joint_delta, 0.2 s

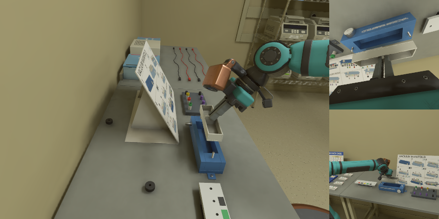R joints 51 -16 121 25 49 -47, 445 -358 141, 54 -15 -83, 28 96 0, 5. Base. Camera 745 104 468, -24 -82 -52, -97 25 6

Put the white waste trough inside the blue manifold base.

R511502512521494459495 B500500500
